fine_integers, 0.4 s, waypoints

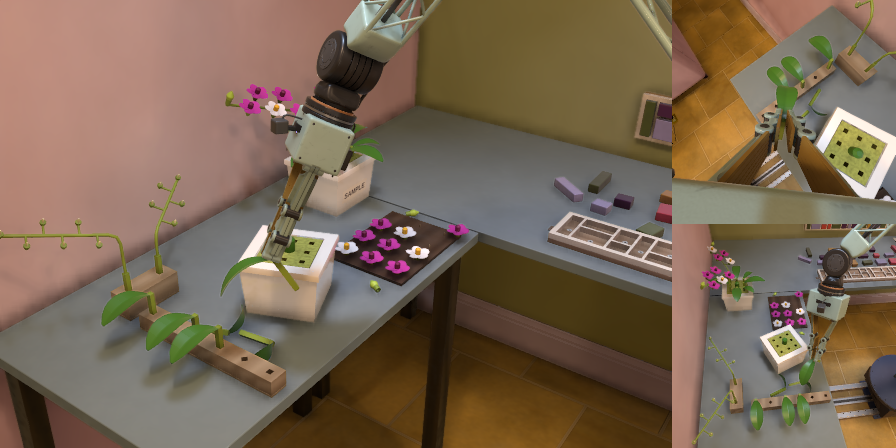R 846 181 218, 17 41 -90, 72 -67 -17, 9. Camera 65 1077 921, 51 -71 -49, -81 -59 1
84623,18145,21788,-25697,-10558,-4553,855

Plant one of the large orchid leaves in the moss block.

88843,12315,26999,-29725,-5645,-4774,15
